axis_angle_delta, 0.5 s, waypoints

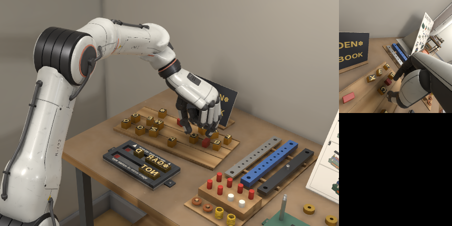R 695 33 66, -2 -4 -100, 37 -93 3, 21, tips 22 37 176, 22 97 178, 9 62 105, -14 57 94, -30 56 84. Base. Camera -347 -662 870, 68 52 -52, 62 -78 3

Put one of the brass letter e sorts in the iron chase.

position: 6.4 -0.9 -0.5; rotation: 0.02 -0.03 1.00 37.2; gripper: 2.1; thumb: 0.0 0.0 0.0; index: 0.0 0.0 0.0; middle: 0.0 0.0 0.0; ring: 0.0 0.0 0.0; little: 0.0 0.1 -0.1
base: 0.0 0.0 0.0
